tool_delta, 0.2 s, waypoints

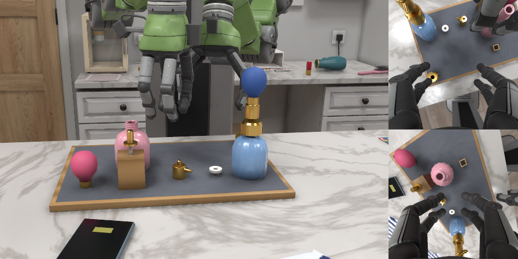R -41 181 662, 0 100 1, 30 -1 96, 32, tips 18 -24 146, 18 24 147, -18 24 147, -18 -24 147. L 36 196 770, -6 93 -36, -98 1 18, 90, tips 18 53 147, 18 -53 147, -18 -52 147, -18 53 147. Base. Camera 297, 0 31 95, 100 -1 0

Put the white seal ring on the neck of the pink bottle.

R486495505501499482501t500499500i500500500m500500500r500500500 L497514503499512500501t500500500i500500500m500500500r500500500 B500500500
